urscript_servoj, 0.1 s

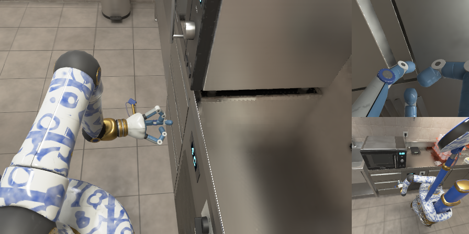R joints -78 77 5 96 -110 85 -138, 355 451 186, 98 17 -13, 22 -75 63, 10, tips 0 0 147, 17 10 109, -16 9 109. Torso joints 370. Camera 249 -152 965, 13 62 -77, 99 -12 8
servoj([-1.3658, 1.3461, 0.0947, 1.6814, -1.9210, 1.4877, -2.4007])
rq_move(238)
set_thumb([0.000, 0.000, 0.147])
set_index([0.017, 0.010, 0.109])
set_middle([-0.016, 0.009, 0.109])
set_torso([0.370])

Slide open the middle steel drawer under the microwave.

servoj([-1.3650, 1.3378, 0.0954, 1.6887, -1.9217, 1.4867, -2.4013])
set_torso([0.348])
